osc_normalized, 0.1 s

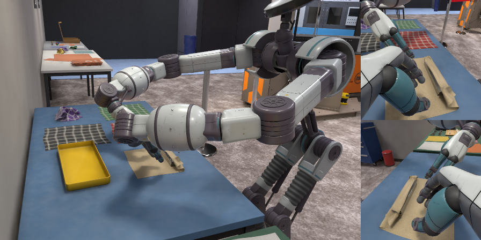R 715 -86 920, -55 5 -83, 0 100 5, 36, tips 21 29 153, 30 86 154, 6 86 154. L 711 81 919, -56 -4 -83, 0 100 -5, 36, tips 21 -30 154, 30 -86 155, 6 -87 155. Base. Camera 1045 1103 1433, -36 -87 -33, -93 37 4

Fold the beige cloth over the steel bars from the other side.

[0.042, -0.007, 0.003, 0.002, -0.104, -0.005, 0.39, 0.000, 0.000, 0.000, 0.000, 0.000, 0.000, 0.000, 0.000, 0.000, 0.042, 0.008, 0.004, -0.004, -0.104, 0.004, 0.39, 0.000, 0.000, 0.000, 0.000, 0.000, 0.000, 0.000, 0.000, 0.000, 0.000, 0.000, 0.000]
